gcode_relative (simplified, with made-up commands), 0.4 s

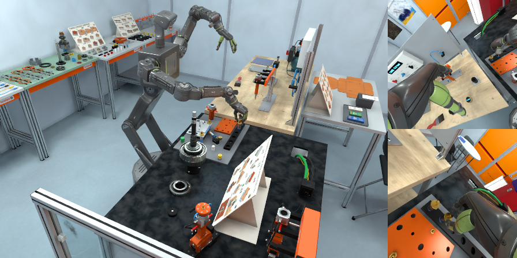R 631 -70 933, 0 -1 -100, 98 21 0, 10, tips 15 29 124, 15 65 126, 6 43 74, -10 40 66, -21 39 60. L 409 215 1281, 0 0 -100, -100 0 0, 96, tips 15 12 123, 21 -106 124, 4 -106 125, -13 -107 122, -28 -104 102. Base. Camera 938 -1598 1834, -32 78 -54, 92 40 3

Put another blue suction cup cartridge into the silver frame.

T1 G91 G1 X-0.4 Y-0.6 Z0.3 A-0.1 B0.1 C0.0 S5.3
T1 M100 (thumb) 0.1 2.9 0.0
T1 M100 (index) 0.2 -4.3 0.0
